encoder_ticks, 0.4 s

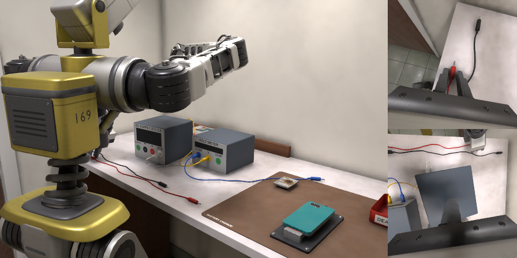R joints 102 12 -99 73 -62 77 68, 475 36 190, -12 29 -95, 20 95 26, 0. L joints 91 45 -123 126 -117 93 159, 328 273 16, 9 50 -86, 95 -29 -7, 21. Torso joints 383. Base. Camera -564 -571 435, 87 41 -26, 43 -90 0
3212,2180,921,2876,1346,2922,2825,0,3083,2563,644,3485,712,3110,3859,21,383,0,0,2048

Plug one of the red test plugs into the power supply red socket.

3210,2179,920,2875,1344,2920,2825,0,3087,2558,651,3489,722,3118,3863,0,383,0,0,2048
